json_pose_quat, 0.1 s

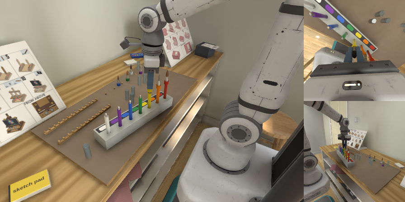R 386 12 166, 0 0 -100, 54 -84 0, 12. Base. Camera 111 499 502, 38 -71 -59, -86 -50 5
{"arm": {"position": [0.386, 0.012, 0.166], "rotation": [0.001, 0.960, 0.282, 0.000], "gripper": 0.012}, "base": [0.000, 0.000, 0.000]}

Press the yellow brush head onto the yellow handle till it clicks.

{"arm": {"position": [0.386, 0.012, 0.160], "gripper": 0.008}}
